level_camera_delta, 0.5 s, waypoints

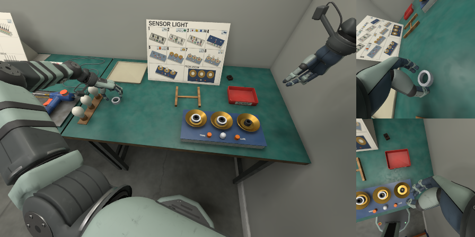R 345 285 352, -67 72 -18, 63 68 37, 15, tips 12 25 104, 20 53 105, 5 53 105, -8 34 56. L -327 513 504, 0 100 1, -92 0 -38, 52, tips 13 -7 104, 20 -71 106, 5 -72 105, -8 -34 56. Base. Head 22 54. Camera 546, 0 81 58, 100 0 0

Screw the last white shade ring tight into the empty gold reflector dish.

R500500500500500500501t500500500i500500500m500500500r500500500 L503506499500501500501t500500500i500500500m499500500r500500500 B500501500
